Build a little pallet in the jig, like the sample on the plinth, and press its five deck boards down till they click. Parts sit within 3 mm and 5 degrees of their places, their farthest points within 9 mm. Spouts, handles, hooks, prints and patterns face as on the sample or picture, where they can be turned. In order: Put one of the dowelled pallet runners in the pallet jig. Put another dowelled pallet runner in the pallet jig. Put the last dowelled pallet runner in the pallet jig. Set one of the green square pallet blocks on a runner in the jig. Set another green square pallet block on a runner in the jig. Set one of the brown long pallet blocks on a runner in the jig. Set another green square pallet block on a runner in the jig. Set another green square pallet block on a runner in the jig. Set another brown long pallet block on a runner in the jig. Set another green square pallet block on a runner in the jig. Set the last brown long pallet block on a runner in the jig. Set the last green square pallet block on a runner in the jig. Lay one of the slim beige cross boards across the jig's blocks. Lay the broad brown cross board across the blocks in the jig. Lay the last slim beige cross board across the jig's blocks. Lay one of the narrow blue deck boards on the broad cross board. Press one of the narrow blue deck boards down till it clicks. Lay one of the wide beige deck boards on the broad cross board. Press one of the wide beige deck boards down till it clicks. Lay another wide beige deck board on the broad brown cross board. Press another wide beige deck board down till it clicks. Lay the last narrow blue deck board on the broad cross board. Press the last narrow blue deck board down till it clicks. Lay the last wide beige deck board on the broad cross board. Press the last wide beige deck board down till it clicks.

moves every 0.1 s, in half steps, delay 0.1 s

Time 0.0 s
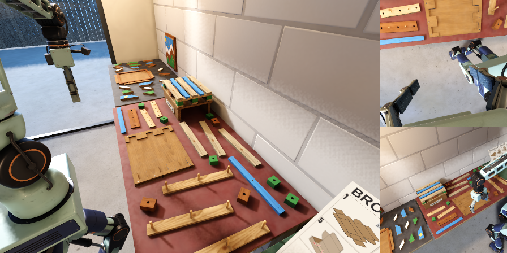C536 R390581417500600491553492416138e407486341

hold
E500493
E500474
E500447
E484432
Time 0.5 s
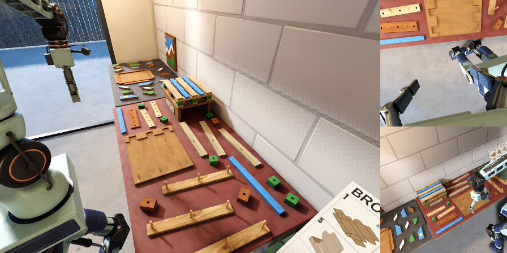C536 R390581417500600491553492416138e407486341

E438449
E392472
E356490
E340497
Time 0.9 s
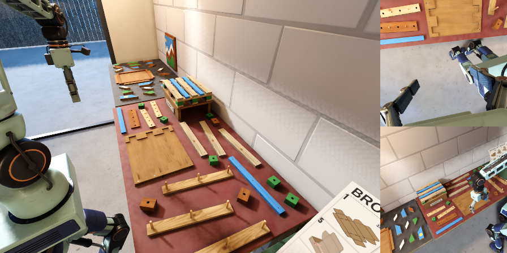C536 R390581417500600491553492416138e407486341

E384546
E435591
E476617
E493612
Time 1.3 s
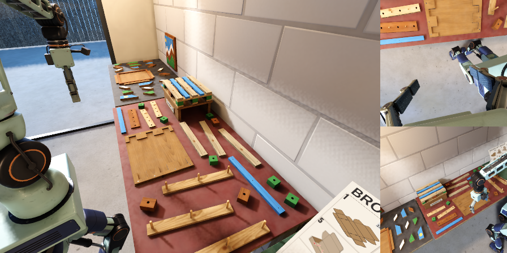C536 R390581417500600491553492416138e407486341

E498589
E499558
hold
hold
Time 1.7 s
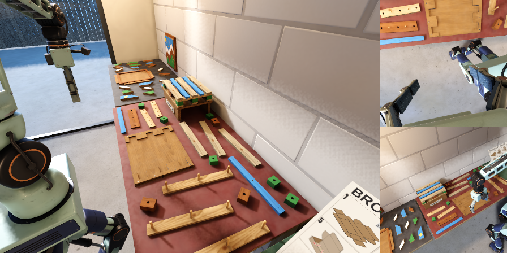C536 R390581417500600491553492416138e407486341

hold
hold
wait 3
B504498494
B513494479
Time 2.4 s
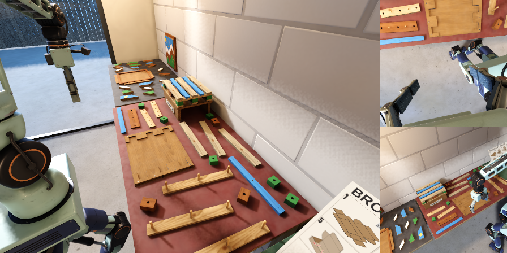C536 R390581417500600491553492416138e407486341

B525488461
B533484450
B534483448
B528486456
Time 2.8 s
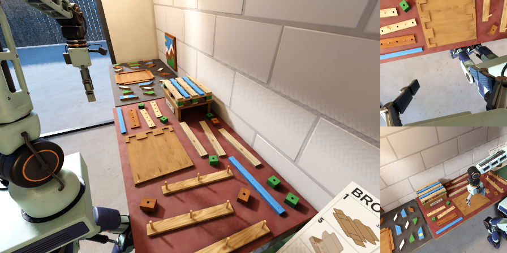C536 R410581419499600491544492411138e419486341

B516492473
hold
hold
hold
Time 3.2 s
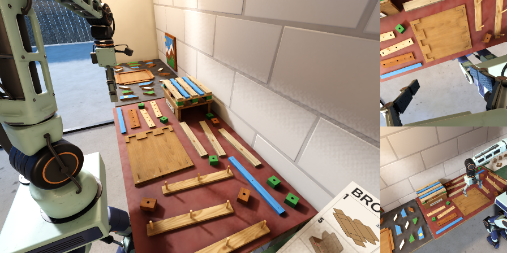C536 R429581418497600491536492407138e431486341

hold
hold
hold
hold
hold
